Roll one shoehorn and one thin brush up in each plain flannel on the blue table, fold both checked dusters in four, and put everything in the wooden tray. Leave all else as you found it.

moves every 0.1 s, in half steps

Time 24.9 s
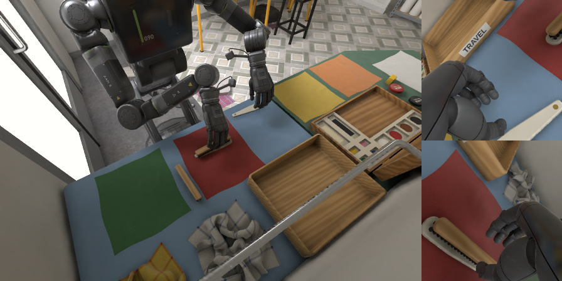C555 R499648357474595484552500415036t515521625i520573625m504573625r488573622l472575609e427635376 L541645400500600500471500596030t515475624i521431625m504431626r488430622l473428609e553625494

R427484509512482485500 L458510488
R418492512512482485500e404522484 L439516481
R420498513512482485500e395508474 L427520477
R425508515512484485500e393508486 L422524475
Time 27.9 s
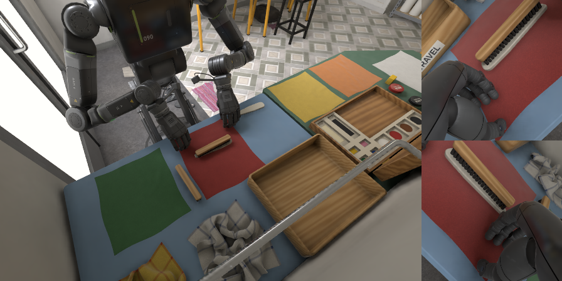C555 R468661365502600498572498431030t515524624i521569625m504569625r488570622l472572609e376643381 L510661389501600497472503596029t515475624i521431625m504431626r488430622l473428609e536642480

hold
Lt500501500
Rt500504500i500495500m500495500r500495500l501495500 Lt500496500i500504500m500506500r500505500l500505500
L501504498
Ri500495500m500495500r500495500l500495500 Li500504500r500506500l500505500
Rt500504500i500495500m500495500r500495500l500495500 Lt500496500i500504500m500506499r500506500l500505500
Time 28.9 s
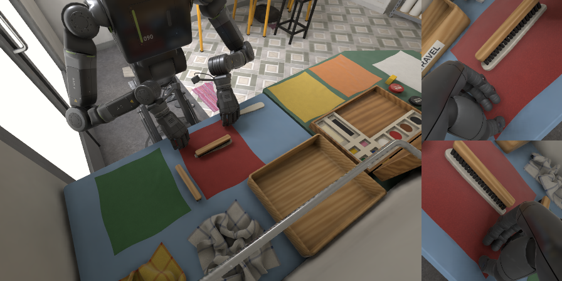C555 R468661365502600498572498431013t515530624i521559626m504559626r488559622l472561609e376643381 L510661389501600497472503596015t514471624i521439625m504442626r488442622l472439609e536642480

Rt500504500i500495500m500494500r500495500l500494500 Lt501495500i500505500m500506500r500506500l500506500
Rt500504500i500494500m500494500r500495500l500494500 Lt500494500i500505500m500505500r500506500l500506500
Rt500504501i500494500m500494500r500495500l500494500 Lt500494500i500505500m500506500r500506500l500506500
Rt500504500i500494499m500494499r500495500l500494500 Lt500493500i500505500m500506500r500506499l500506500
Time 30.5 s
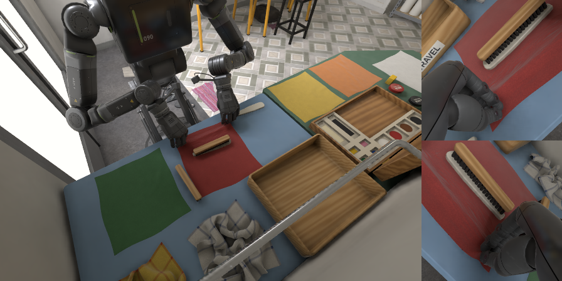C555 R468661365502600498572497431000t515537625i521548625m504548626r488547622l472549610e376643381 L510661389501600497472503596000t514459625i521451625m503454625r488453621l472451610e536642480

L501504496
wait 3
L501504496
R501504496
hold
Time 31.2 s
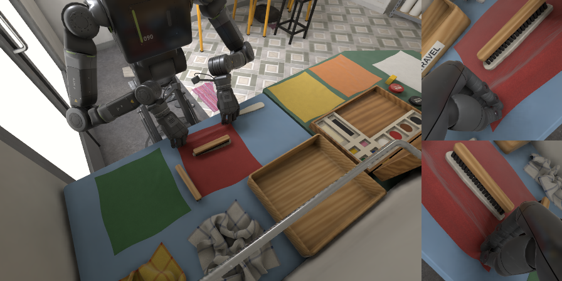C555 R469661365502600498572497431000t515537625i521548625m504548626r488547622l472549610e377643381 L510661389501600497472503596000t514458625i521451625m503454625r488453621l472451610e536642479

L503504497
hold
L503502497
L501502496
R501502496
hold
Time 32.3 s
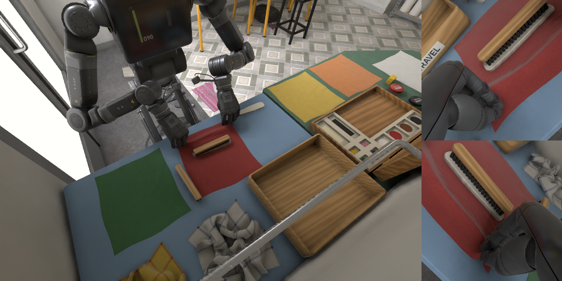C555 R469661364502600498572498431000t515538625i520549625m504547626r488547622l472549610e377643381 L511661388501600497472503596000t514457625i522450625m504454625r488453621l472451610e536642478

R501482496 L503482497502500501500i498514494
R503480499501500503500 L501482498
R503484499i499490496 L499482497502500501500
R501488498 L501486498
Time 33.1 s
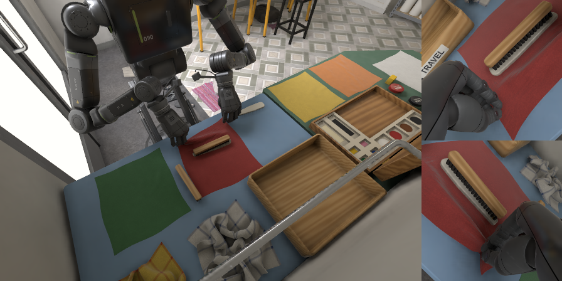C555 R469656363500600500572500431000t514540624i519547625m504548626r488547622l472549610e381642378 L511656387500600500471500596000t515458624i521448626m504450625r488450621l473448610e537642474

Lt501495498i500504499
Li500503499
Lt501497499
Lt501496499
hold
Lt501497499i500502500r500499501l499498500
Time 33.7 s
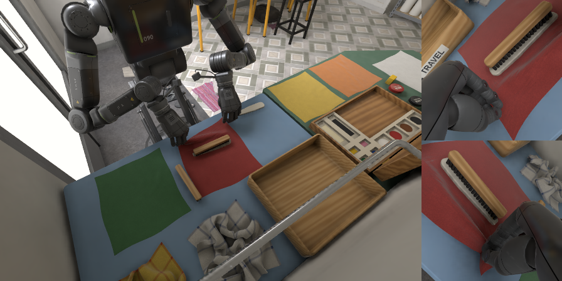C555 R469656364500600500572500431000t514540624i518548625m504548626r488547622l472549610e380642378 L511656387500600500471500596000t514457624i521448626m504450625r488449621l473448610e537642474

Lt500508500i500492501m500491501r499490502l498490501
L498500499t500523501i501480501m499474503r499476501l498478501
L496500499t501526500i502472499m500473500r500472500l499474500
L496500501t500525500i500476498m500481499r501481499
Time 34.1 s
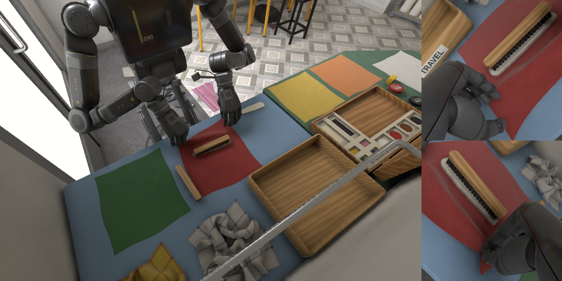C555 R469656364500600500572500431000t514540624i518548625m504548626r488547622l472549610e380642378 L511656387500600500471500596037t515478625i523427627m503426627r487425623l471424611e537642474

L496498501m501489498r501490499l501488499
L496498501t500507500r500495499l502494499
L496500499
L496500499
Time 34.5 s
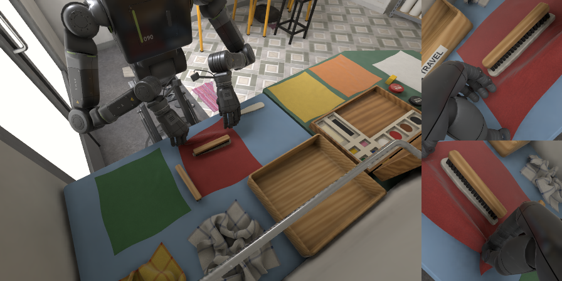C555 R469656363500600500572500431000t514540624i518548625m504548626r488547622l472549610e380642378 L510656387500600500471500596055t515488625i521418626m504419625r487418621l473416609e536642474

hold
L498500499
L498500499
L497502501
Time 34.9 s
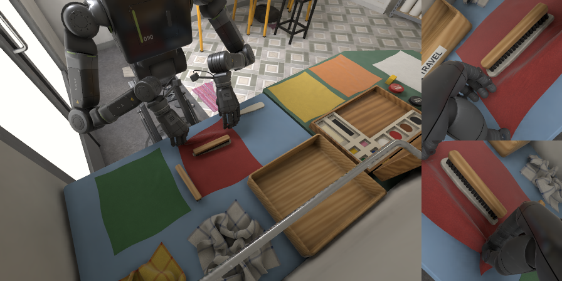C555 R469656363500600500572500431000t514540624i518548625m504548626r488547622l472549610e380642378 L510657387500600500471500596055t515488625i521418626m504419625r487417621l473416609e536642474

L497502501
hold
L498500499
L498502499498500499500
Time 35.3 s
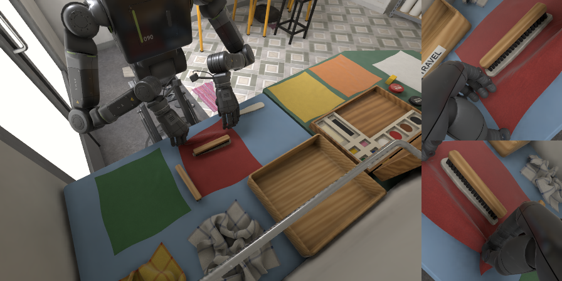C555 R469656363500600500572500431000t514540624i518548625m504548626r488547622l472549610e380642378 L509657387500600500472500596055t515488625i521418626m504419625r487417621l473416609e536642474

L498502499
L497502501
L497502501
L498502499498500499500
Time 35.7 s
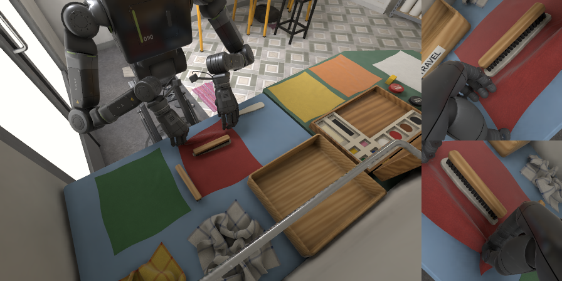C555 R469656364500600500572500431000t514540624i518548625m504548626r488547622l472549610e380642378 L509658387500600499472501596055t515488625i521418626m504419625r487417621l473416609e535643474

hold
hold
hold
L500504500
L500508500
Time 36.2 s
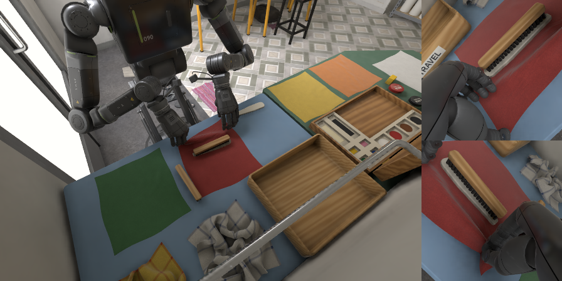C555 R469656363500600500572500431000t514540624i518548625m504548626r488547622l472549610e380642378 L509658387500600498472502596055t515488625i521418626m504419625r487417621l473416609e535643475

L499512502
L500512500
L500512500
L500510500
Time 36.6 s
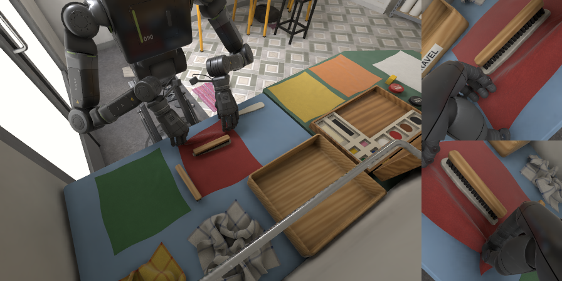C555 R469656364500600500572500431000t514540624i518548625m504548626r488547622l472549610e380642378 L509661387501600498471502596055t515488625i521418626m504419625r487417621l473416609e535643476

hold
hold
L500504500t500496500i500502500m500503500r500503500l500502500
Lt500490500i500508500m500509500r500508500l500508500
Lt500487500i500511500m500512500r500512500l500512500
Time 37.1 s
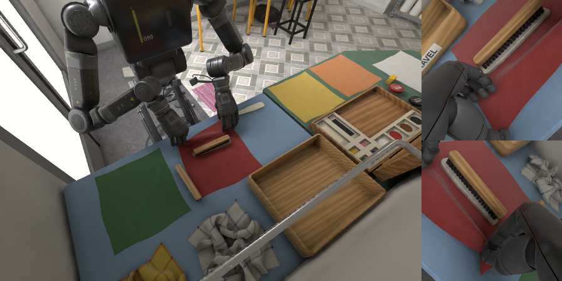C555 R469656364500600500572500431000t514540624i518548625m504548626r488547622l472549610e380642378 L509661387500600498472502596054t515488624i521419626m504420625r487419621l473417609e535643477

Li500512500m500511500r500512500l500511500
Lt500489500i500507500m500506500r500505500l500504500
Lt500495500i500505500m500503500r500504500l500503500
Lt500494500
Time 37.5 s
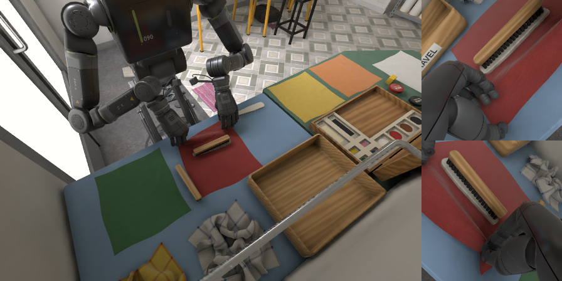C555 R469656364500600500572500431000t514540624i518548625m504548626r488547622l472549610e380642378 L509661387500600498472502596033t515479625i521431626m504432626r487430621l473428609e535643476

Lt501496499i500503499m500501499r500505500l500505500
Lt501491498i499505499m500503499r500508500l500508500
Lt501489497i499506498m500504499l500508500
Lt500496500i500498501m500499501r500497500l500497500
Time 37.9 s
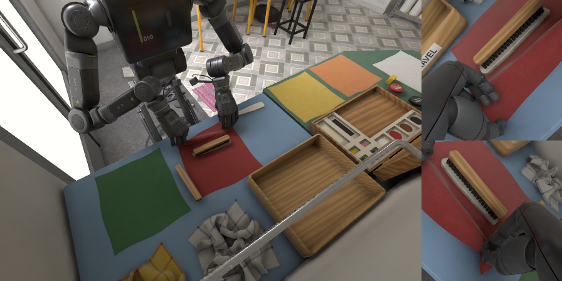C555 R469656364500600500572500431000t514540624i518548625m504548626r488547622l472549610e380642378 L509661387500600498472502596022t515473624i521437625m504435625r487438622l472436609e535643477

Li500496501m500498501l500494500
hold
Lt500503501i500497500m500498500
L500504500t500504501
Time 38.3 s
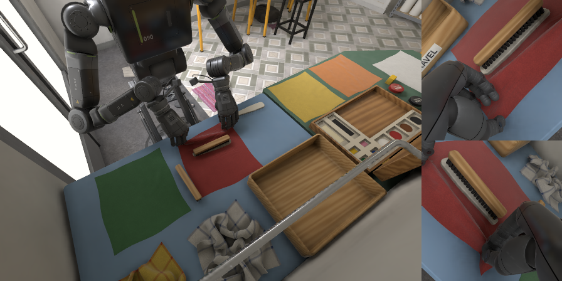C555 R469656364500600500572500431000t514540624i518548625m504548626r488547622l472549610e380642378 L509661387500600498472502596023t515471624i521434626m504433625r487432622l472430609e535643477

hold
L500504500t499505501
hold
L500500500t499505501
hold
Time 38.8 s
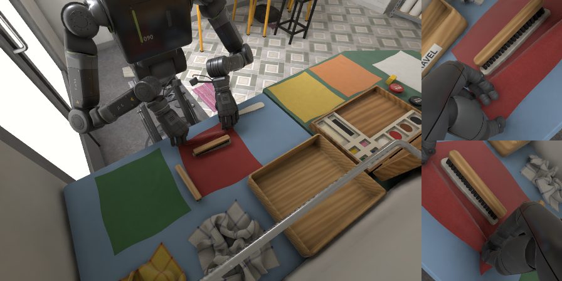C555 R469656364500600500572500431000t514540624i518548625m504548626r488547622l472549610e380642378 L509661387500600498471502596026t515473624i521432625m504432625r487432622l472430609e535643476

Lt500505500m500501500
Lt500504500
hold
Lt500504500i500498500m500498500r500498500l500498500
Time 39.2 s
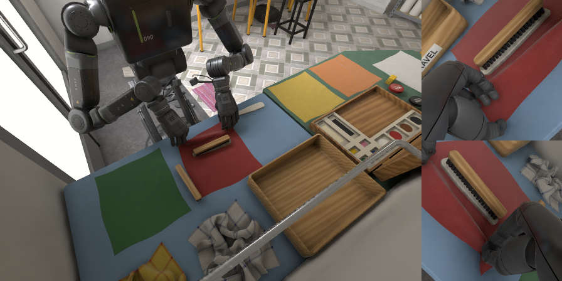C555 R469656364500600500572500431000t514540624i518548625m504548626r488547622l472549610e380642378 L509661387500600498471502596028t515476624i521432625m504433625r487432622l472430609e535643476

L499498502t500510500i500493500m500492500r500492500l500492500
L499494504t500517499i500487500m500486500r500488500l501489500
L499492504t500516499i500488500r500488500l501490500
L499492502t500506500m500492500l500493500
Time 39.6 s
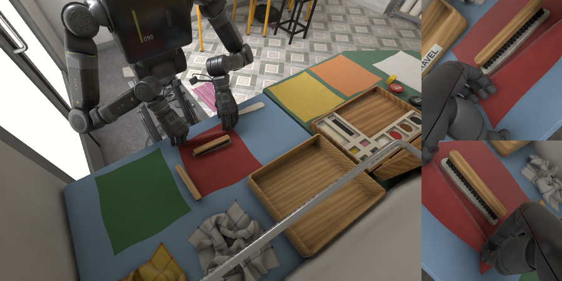C555 R469656364500600500572500431000t514540624i518548625m504548626r488547622l472549610e380642378 L509660387500600498472502596057t515491624i521420625m504420625r487420622l473419610e535643476

L500494500502500501500t500499500
L500494500l499498500
L500494500
L499492502
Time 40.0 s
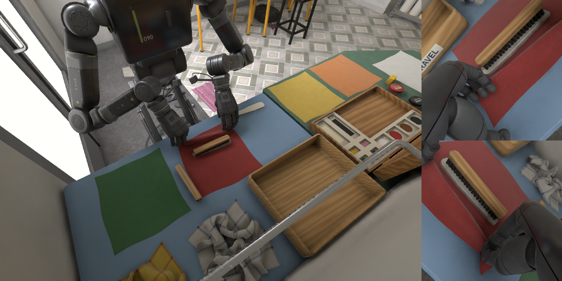C555 R469656363500600500572500431000t514540624i518548625m504548626r488547622l472549610e380642378 L509660387500600499472501596056t515489624i521418625m504418625r487418622l472416610e535643476

hold
L500494500502500501500
L501494498
L499494497
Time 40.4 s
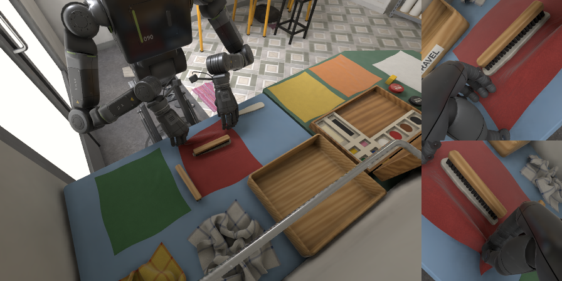C555 R469656364500600500572500431000t514540624i518548625m504548626r488547622l472549610e380642378 L508658387500600500472500596056t515489624i521418625m504418625r487418622l472416610e535643475

L499496497
L499496497
L499498497
L499498497
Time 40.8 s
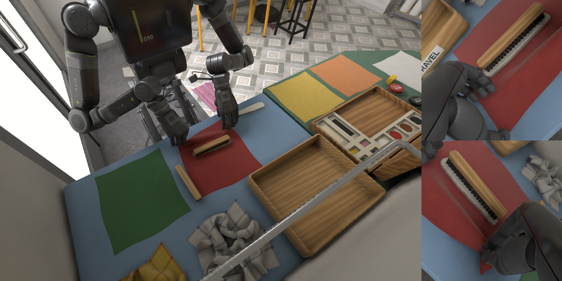C555 R469656363500600500572500431000t514540624i518548625m504548626r488547622l472549610e380642378 L508658387500600500472500596056t515489624i521418625m504418625r487418622l472416610e535643474

hold
hold
L500504500502500501500
L501510498
L499512496
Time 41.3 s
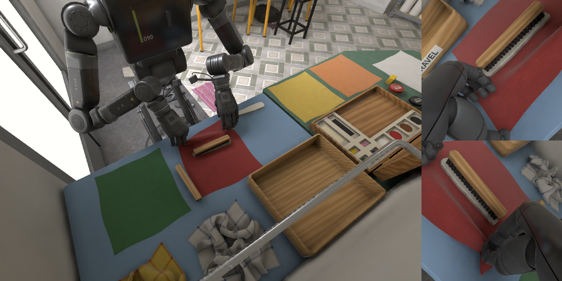C555 R469656363500600500572500431000t514540624i518548625m504548626r488547622l472549610e380642378 L508659387500600501472499596056t515489624i521418625m504418625r487418622l472416610e535643473

L499512496
L499512497
L501512498
hold
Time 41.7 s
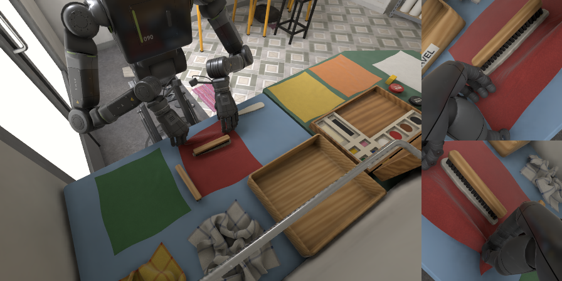C555 R469656363500600500572500431000t514540624i518548625m504548626r488547622l472549610e380642378 L508661386500600501472499596056t515489624i521418625m504418625r487418622l472416610e534644474

hold
hold
Lt500494500i500505500m500504500r500505500l500504500
hold
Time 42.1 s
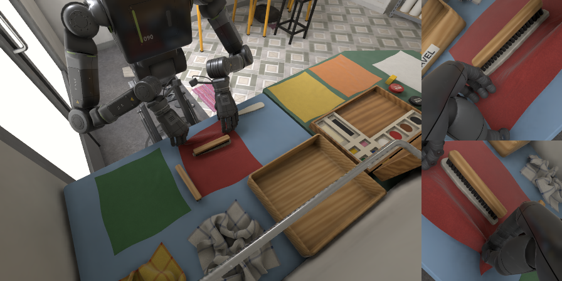C555 R469656364500600500572500431000t514540624i518548625m504548626r488547622l472549610e380642378 L508661386500600500472500596052t515487624i521420625m504420625r487420622l472418610e534644474

L501504498i500505500m500505500r500505500
Lt500496500i500505500m500504500r500505500l500503500
Lt500496500i500505500m500504500r500505500l500503500
Lm500504500r500505500l500503500
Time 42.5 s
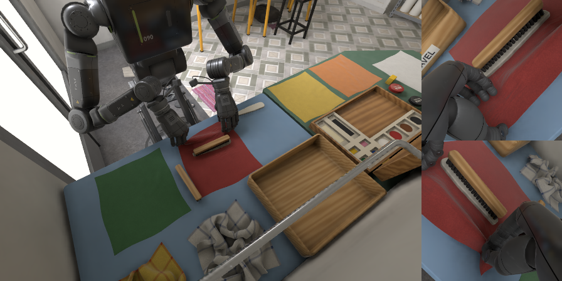C555 R469656364500600500572500431000t514540624i518548625m504548626r488547622l472549610e380642378 L508661385500600500472500596041t515481624i521425625m504425625r487426622l472422610e534644474

Lt500497500i500504500m500504500r500505500l500504500
Lt500497500i500504500m500504500r500505500l500504500
Lt500497500i500504500m500504500r500505500l500504500
Lt500496500i500504500m500504500r500505500l501504500
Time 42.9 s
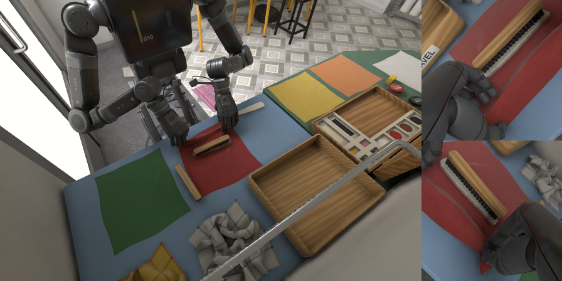C555 R469656364500600500572500431000t514540624i518548625m504548626r488547622l472549610e380642378 L508661385500600500472500596034t515478624i521428625m504430625r487432622l472427610e534644474

Li500504500m500504500r500505500l501505500
Lt500496500i500504500m500504500r500505500
Li500504500m500504500r500505500l500505500
Lt500496500i500504500m500504500r500505500l500505500
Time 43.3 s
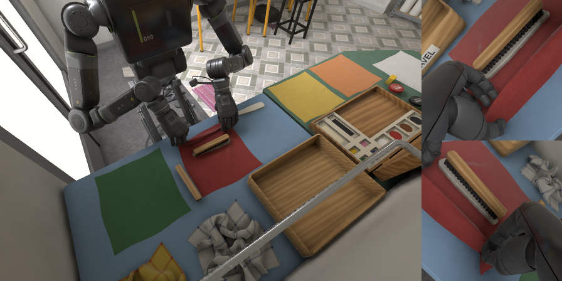C555 R469656364500600500572500431000t514540624i518548625m504548626r488547622l472549610e380642378 L508661385500600500472500596026t515475624i521432625m504435625r487438622l473432610e534644474

Lt500496500i500504500m500504500r500505500l500505500
Lt500496500i500504500m500504500r500505500l500506500
Lt500496500i500504500m500504500r500506500l500506500
Lt500496500i500505500m500504500r500506500l500506500
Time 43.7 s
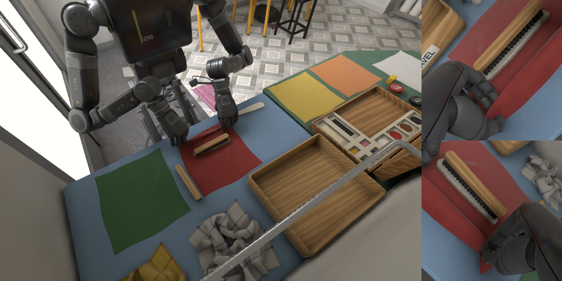C555 R469656364500600500572500431000t514540624i518548625m504548626r488547622l472549610e380642378 L508661385500600500472500596018t515470624i521436625m504440625r487445622l473439610e534644474

Lt500496500m500504500r500506500l500506500
Lt500496500i500505500m500504500r500506500l500506500
Lt500496500i500505500m500504500r500505500l500506500
Lt500496500i500505500m500504500l500506499
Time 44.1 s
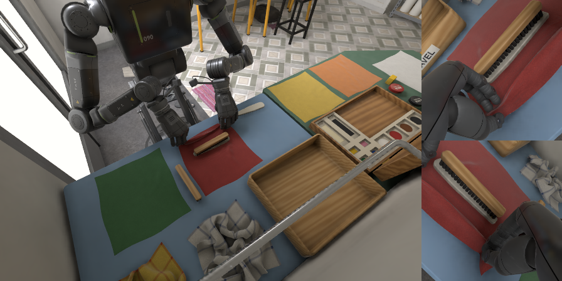C555 R469656364500600500572500431000t514540624i518548625m504548626r488547622l472549610e380642378 L508661385500600500472500596009t515466624i521441625m504444625r487452622l472447610e534644474

Lt500495500i500505500m500504500l500505499
Lt500495500i500505500m500505500
Lt500495500i500506500m500505500
Lt500494500i500506500m500505500
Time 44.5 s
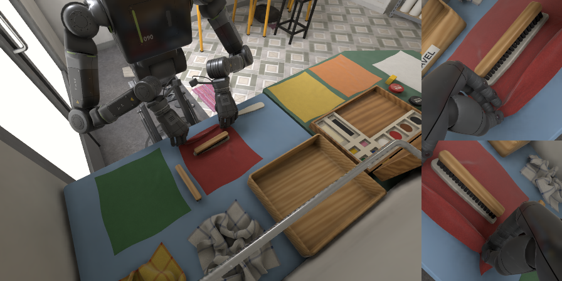C555 R469656364500600500572500431000t514540624i518548625m504548626r488547622l472549610e380642378 L508661385500600500472500596001t516463625i521445626m504449626r487453622l472451609e534644474

Lt499493500i500507499m500506500
Lt499494500i500508498m500505499
Lt500491497m500503498
Lt500485495i499509497m500505497
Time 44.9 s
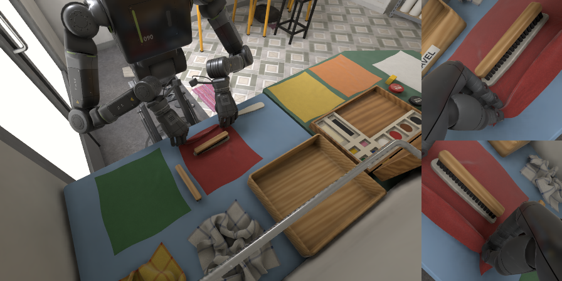C555 R469656364500600500572500431000t514540624i518548625m504548626r488547622l472549610e380642378 L508661385500600500472500596000t515462626i521448626m504450626r487453622l472451609e534644473

Lt501483494i499510496
L501506503i499509497
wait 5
L502506501
hold
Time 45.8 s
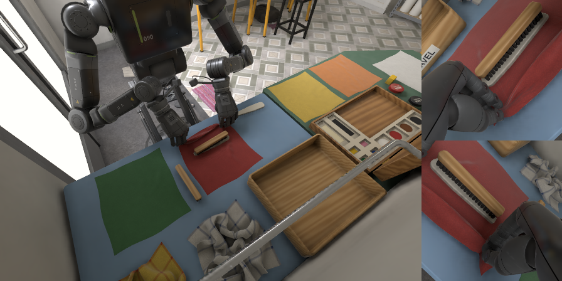C555 R469656364500600500572500431000t514540624i518548625m504548626r488547622l472549610e380642378 L508661385499600500472500596000t516462626i521448626m503451626r487453622l472451609e534644474

hold
hold
hold
L501506498
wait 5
R501494496502500501500t504527488i501485494m501491496 L502500501502500501500t501477491i499512495m501506497
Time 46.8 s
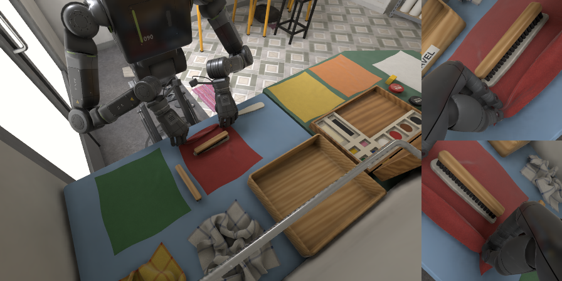C555 R469656364500600500572500431000t514540624i518548625m504548626r488547622l472549610e380642378 L508661385499600501472499596000t516462626i521448626m503451626r487453622l472451609e534644473

R505490491505500504500t505528487i501485493m501491495 L503492499504500501500t503468486i498517493m501509496
R506486487509500505500i500485493 L505484498506500502500t503467485i498519492
R510482484511500506500 L506478496507500504500m501508496
R510482482512500508500 L506476494511500506500t503468485m502507496
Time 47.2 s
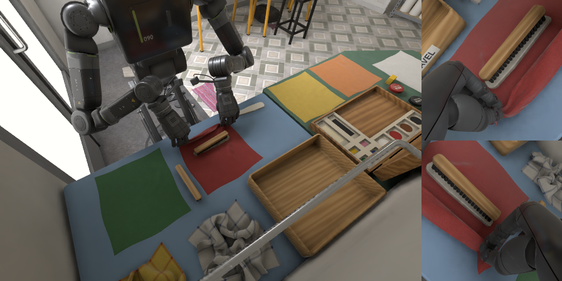C555 R471653361496600507572507431000t516540624i522546624m508549626r488547622l472549610e385641375 L509658384497600505472494596000t515460625i520448626m502454625r487453622l472451609e535643470

R511482480514500509500 L510478491512500508500
R508486482514500509500 L511480487516500510500
R508486482516500510500 L513482486518500510500
R511488480516500510500 L512482485518500510500
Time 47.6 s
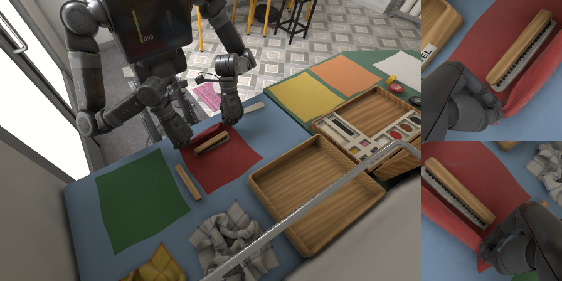C555 R472650357489598517571520432000t516540624i522546624m508549627r488547622l472549610e392639371 L511654382490598516473482594000t515460625i520448626m503453625r487453622l472451609e536641462

R511490480516500508500 L512486485518500510500
R508494482516500508500e524482479 L512490485518500510500
R510494482516500510500e520476473 L512490485516500510500
R510494482516500510500e520474471 L512492485516502510500e517474468
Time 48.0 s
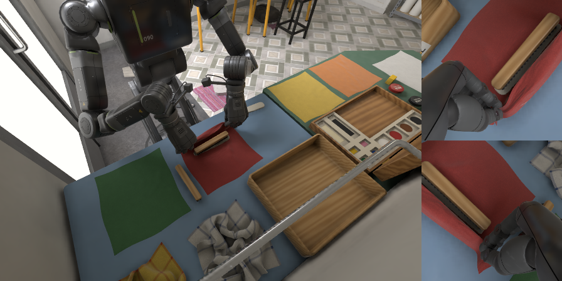C555 R475649354483594529569532436000t516540624i522546624m508549627r488547622l472549610e398635366 L513652379483594528475468591000t515460625i520448626m503453625r487453622l472451609e536638454

R508494482514500509500e520476473 L511494487516500510500e527468471
R508496484514500509500e517476476 L511496487516500508500e524470474
R507496486514500509500e513476479 L510496489514500507500e515474475
R504498489511500506500e508480482 L508496490511500506500e512478483
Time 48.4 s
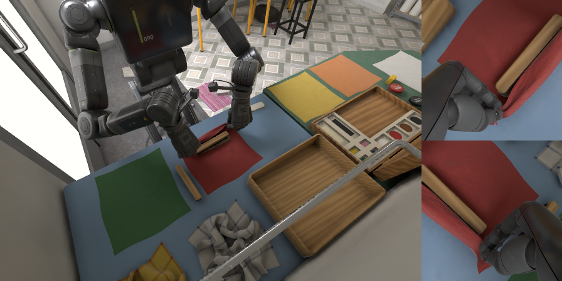C555 R476649351477590537567542439000t515540624i522546624m508549627r488547622l472549610e402630361 L515651377478590537477458588000t515460625i520448626m503453625r487453622l472451609e541631448

R503498492507500504500e503484486 L504498495507500504500e512484489
R501498498504500501500e501490492 L503498499
hold
hold
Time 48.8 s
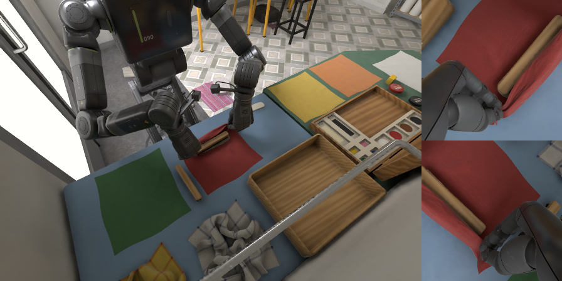C555 R477649350476588540567545441000t515540624i522546624m508549627r488547622l472549610e402628359 L516651376476588540478455586000t515460625i520448626m503453625r487453622l472451609e542629447

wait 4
R497498501
hold
hold
hold
R501498496503500503500 L501496496504500501500
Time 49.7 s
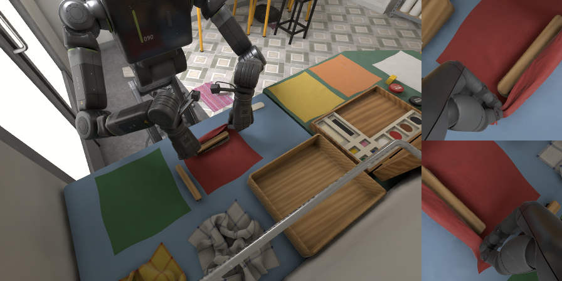C555 R476649350476588540567545441000t515540624i522546624m508549627r488547622l472549610e402628359 L516651376476588540478454586000t515460625i520448626m503453625r487453622l472451609e542629447

R505496491507500504500e512482485 L504496493509500505500e510484484
R510498484511500506500e515474480 L508498488512500508500e513476479
R512498479514500509500e520472479 L513498486514500509500e510474476
R512498479516500510500e525470481 L512498483514500509500e506472470
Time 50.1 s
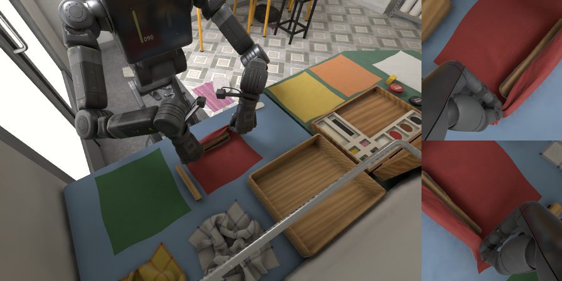C555 R479649347471583548564554445000t515540624i522546624m508549627r488547622l472549610e405623356 L518651373471583548481446582000t515460625i520447626m503453625r487453622l472451609e544625443

R511500480516500510500e525472483 L512498483514500507500e504472470
R511502480514500509500e526472486 L510498482516500508500e502472469
R511502480514500509500e528472486 L510500482516500510500e500472468
R510502482514500507500e527472488 L510500482514500509500e499474472
